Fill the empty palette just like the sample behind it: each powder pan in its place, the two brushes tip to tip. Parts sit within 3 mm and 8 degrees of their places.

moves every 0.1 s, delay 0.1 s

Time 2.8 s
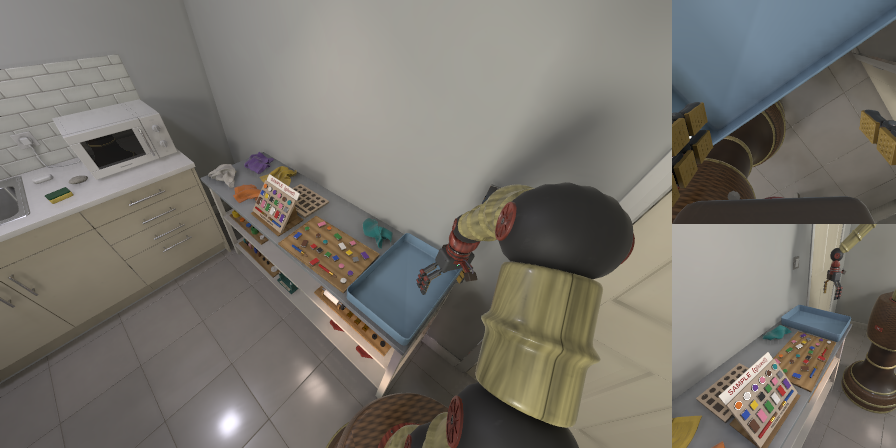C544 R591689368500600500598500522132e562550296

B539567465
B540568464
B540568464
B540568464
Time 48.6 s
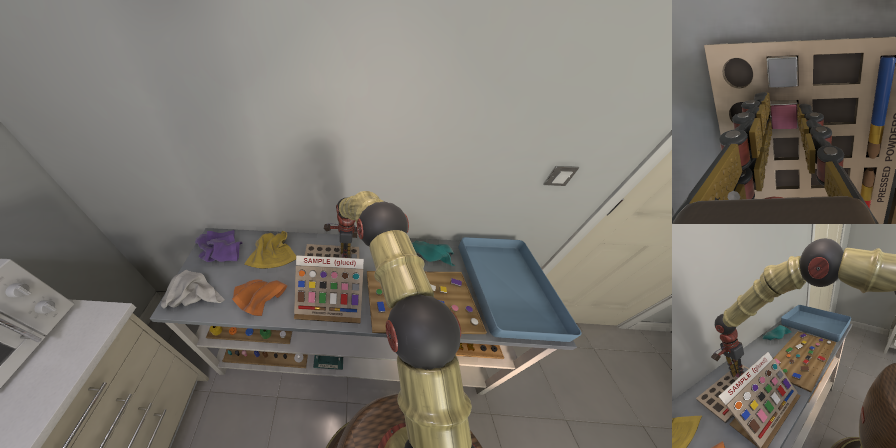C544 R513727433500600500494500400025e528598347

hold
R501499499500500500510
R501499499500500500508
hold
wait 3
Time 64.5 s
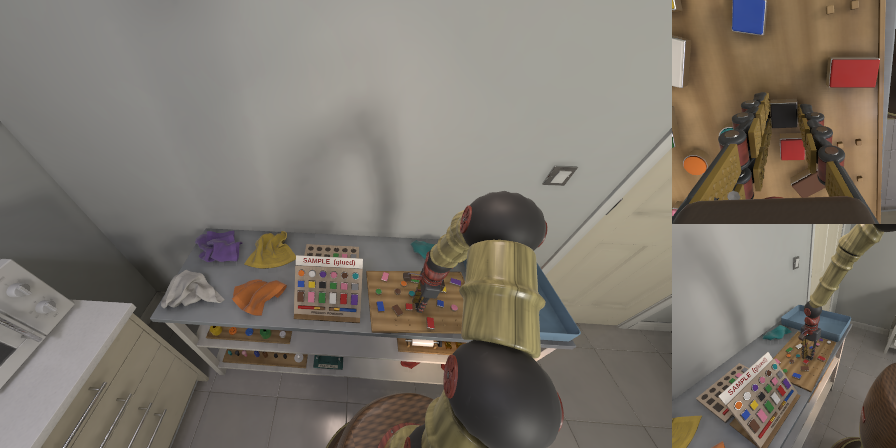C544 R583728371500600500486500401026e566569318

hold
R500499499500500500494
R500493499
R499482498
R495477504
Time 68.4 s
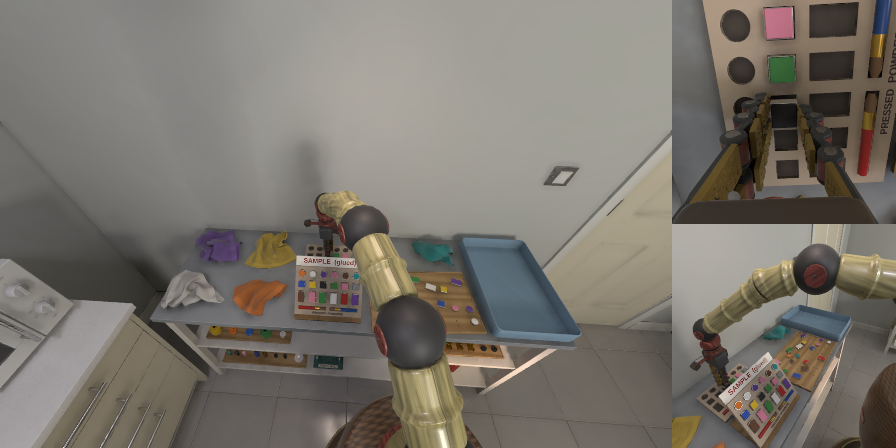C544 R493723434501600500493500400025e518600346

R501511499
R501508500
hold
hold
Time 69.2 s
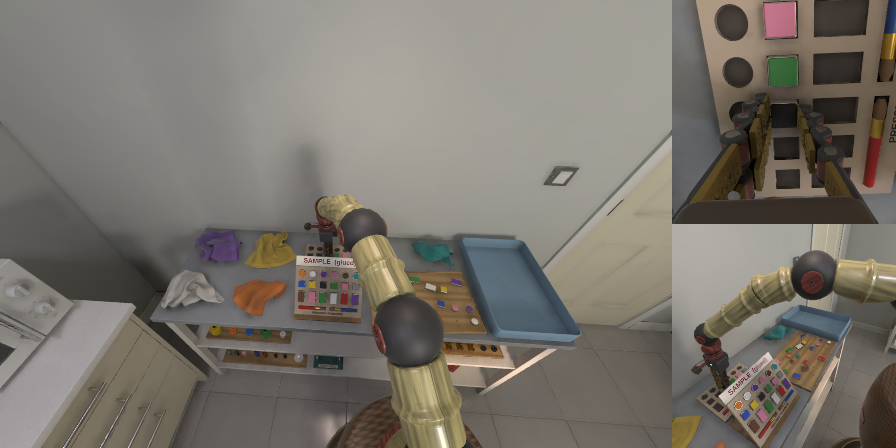C544 R493727434500600500494500400025e518603347

hold
hold
hold
hold
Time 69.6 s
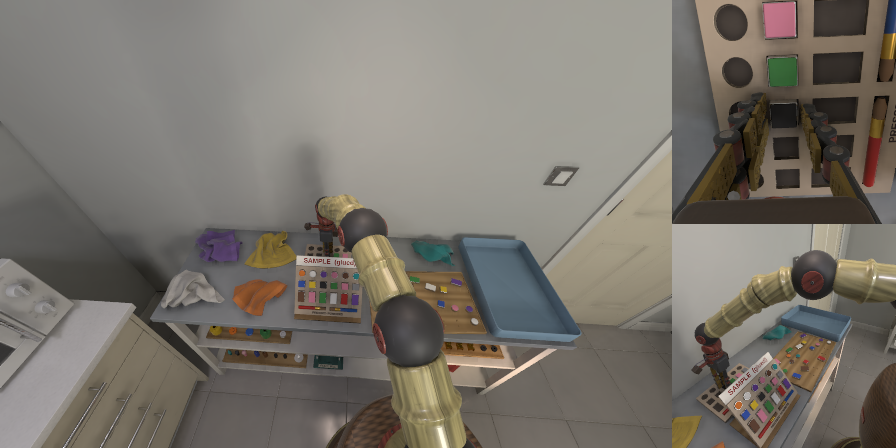C544 R493727435500600500494500400032e518603347

hold
R501488499
R503478499
R514477495
R528486488
R542491483500501500500
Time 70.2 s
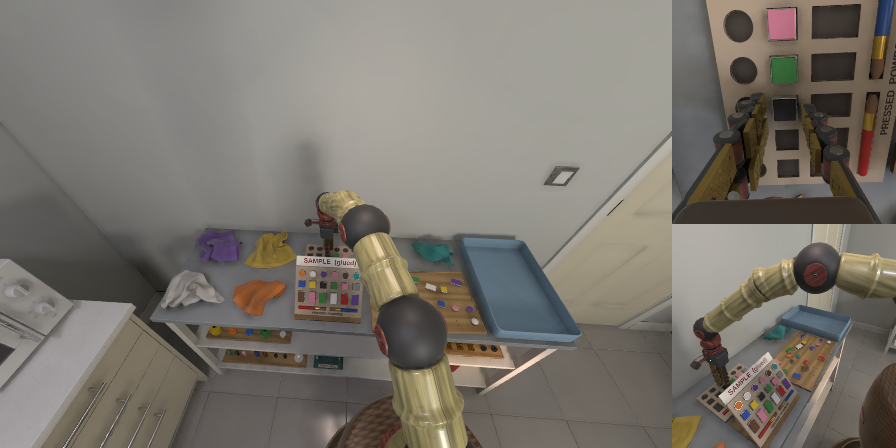C544 R497721433500600500494500400032e522596344

R550491482
R554493480499502500500
R554494479
R554495480500501499500
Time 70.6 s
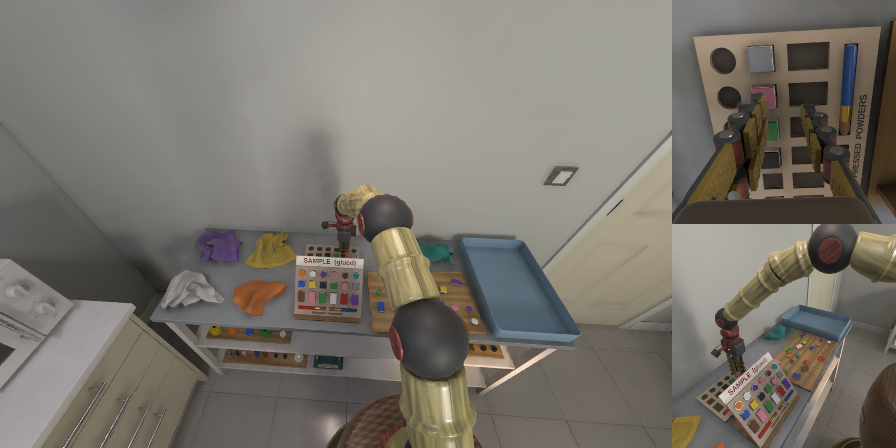C544 R516719426499600500492500400032e532586340

R553496479500501499500
R553496479
R554496479499502500500
R554496480
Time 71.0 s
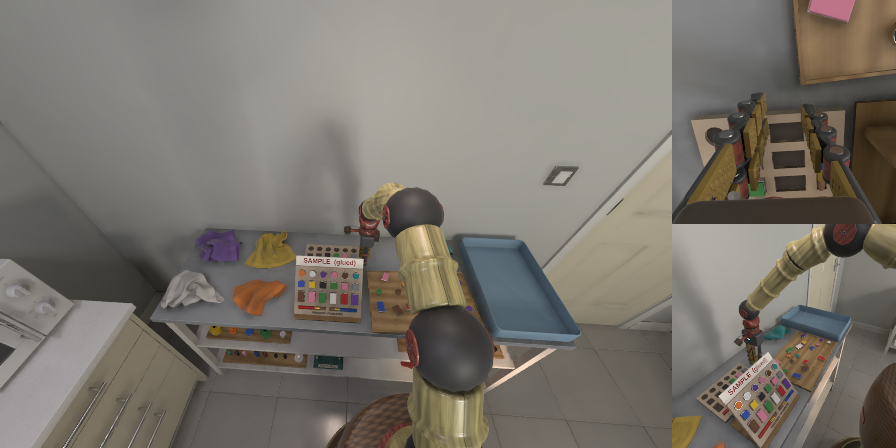C544 R539717417500600501491501400032e544580335

R553498480500502499500
R553498479
R553498479500501499500
R553498479499501499500
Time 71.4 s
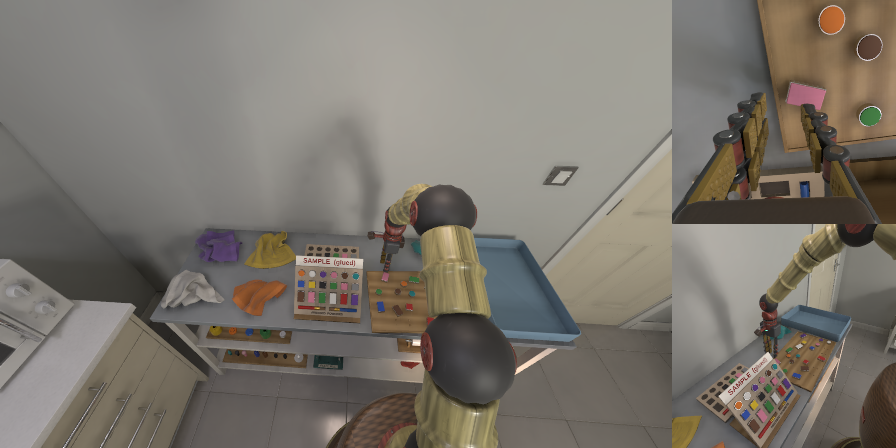C544 R561717409500600501488501401032e555576331

R552499479499502499500
R552499480
R552500479500501500500
R552500479500501500500
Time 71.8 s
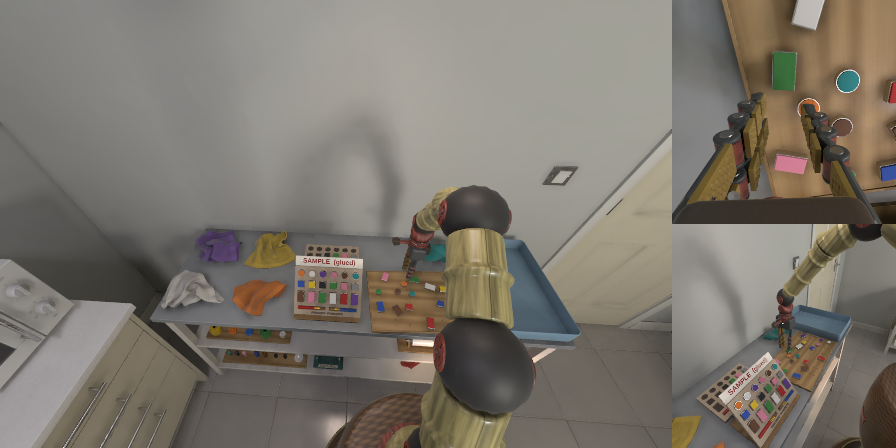C544 R580717402500600500486500401032e563574328

R552500479500502499500
R549502480
R544503482
R534503486500501499500
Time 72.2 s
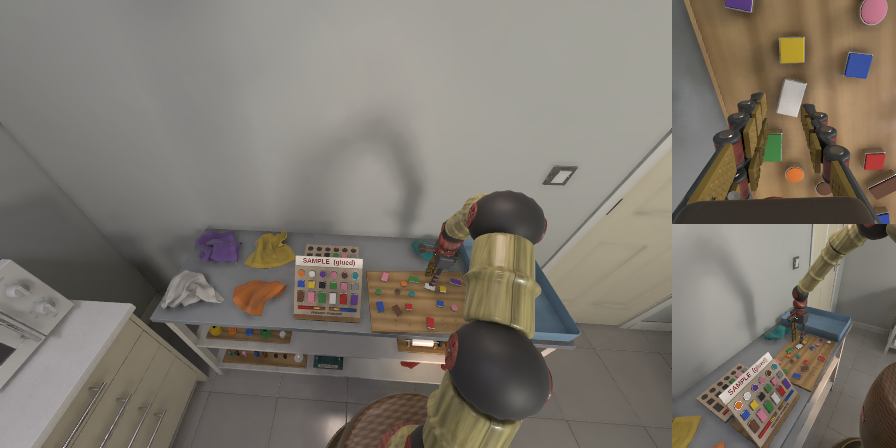C544 R604719393499600501484500401032e577575324

R524503490
R512502494
hold
hold
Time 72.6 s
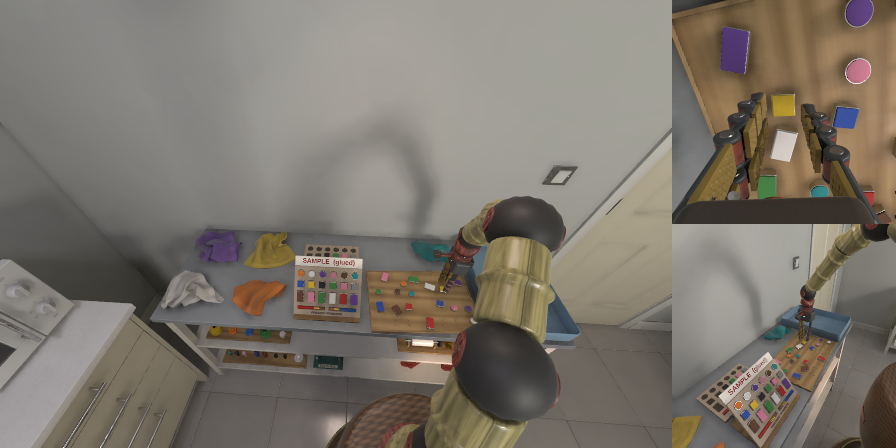C544 R612720390499600501483500401032e580576323

hold
hold
hold
R499498499
R498497499
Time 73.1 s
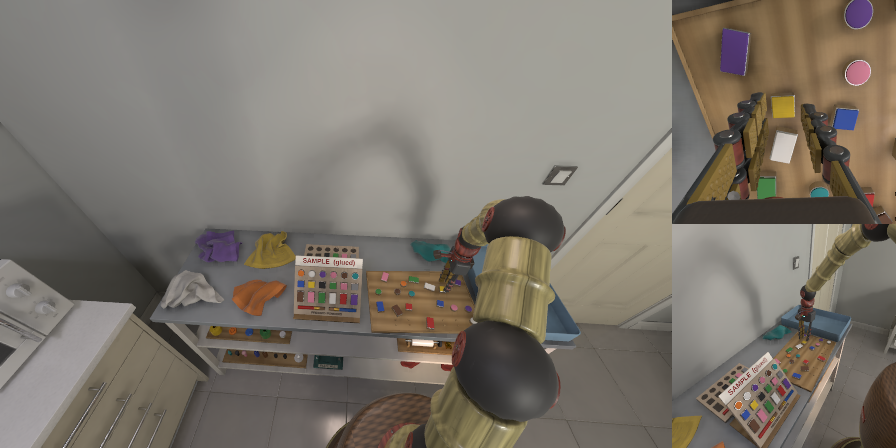C544 R613720390500600500483500401032e580576323

hold
hold
hold
R499504499
R500508499
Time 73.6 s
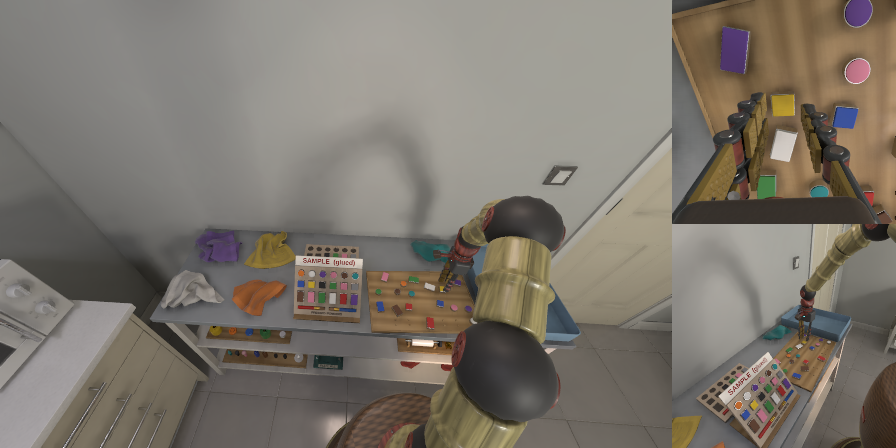C544 R612720390500600501483501401032e580576323

R500511499
R500510499
R499510498
R499509499
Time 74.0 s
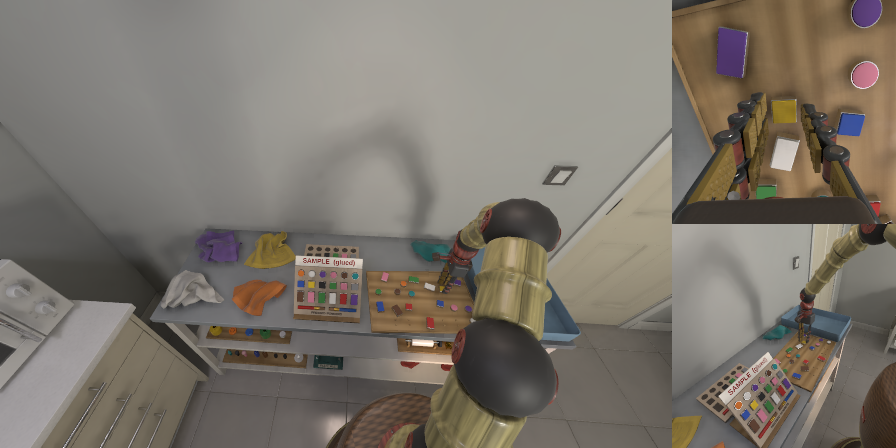C544 R613726390500600500483500401032e581579325

R499504499
R499500499
Re499507501
hold
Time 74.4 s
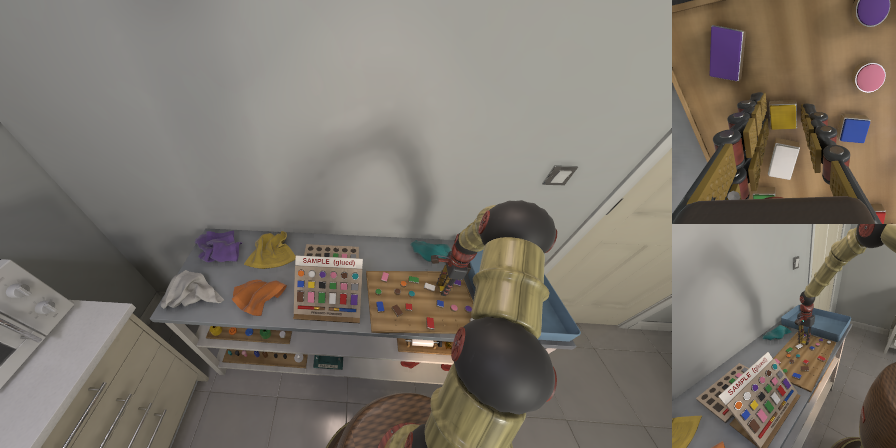C544 R612728390500600500483500401032e581581326

hold
R499499499500500500488
hold
hold
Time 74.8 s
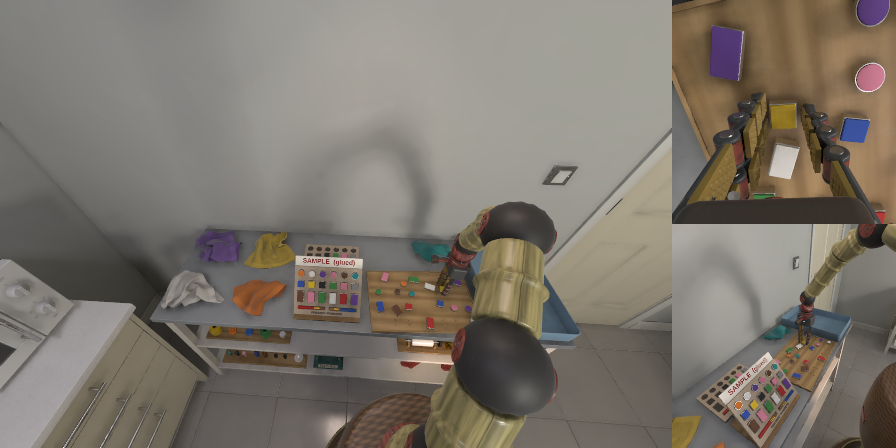C544 R612728390500600500483500401032e581581326

hold
hold
hold
R500496499
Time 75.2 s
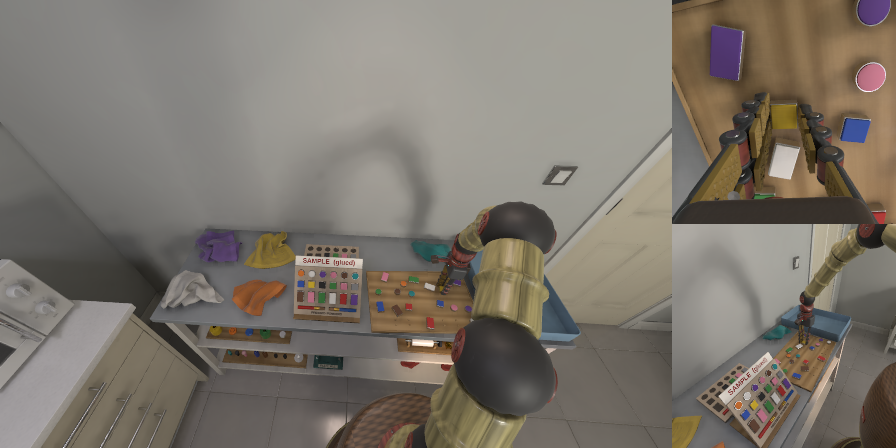C544 R612728390500600500483500401025e581581326

R500487498500500500494
R497478499
R486479503
R473486508
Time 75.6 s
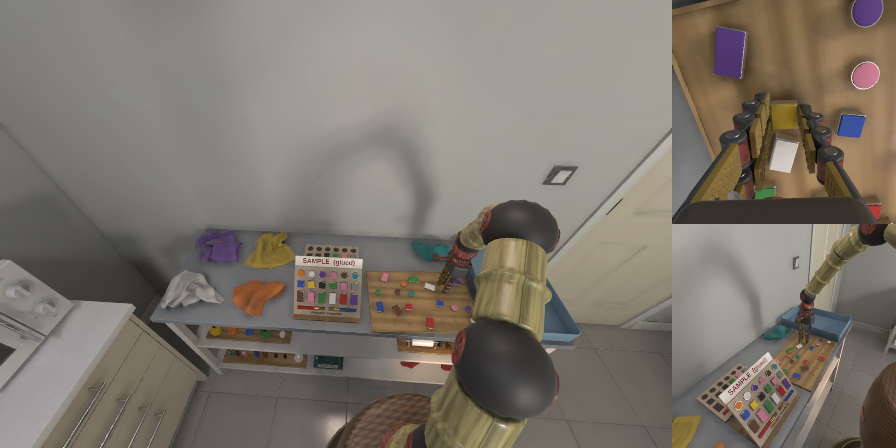C544 R612724390500600501483501401025e580578324

R459493513499499500500
R451493517
R447494517500499500500
R447494517
